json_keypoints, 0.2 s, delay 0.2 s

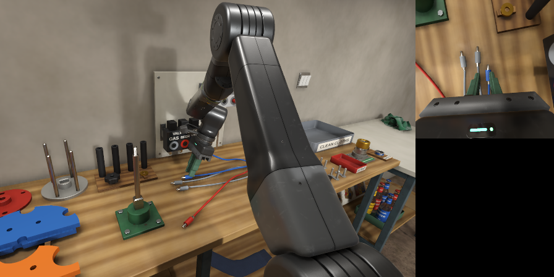R 652 -70 917, 1 36 -93, 100 -1 0, 20. Camera -17 212 1360, 82 -42 -39, -43 -90 7
{"arm": {"points": [651.0, -113.0, 1029.0, 631.6, -69.5, 917.0, 672.1, -70.0, 917.1]}}

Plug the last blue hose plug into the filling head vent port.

{"arm": {"points": [658.4, -115.3, 1008.4, 640.1, -71.3, 896.5, 680.5, -72.9, 896.5]}}
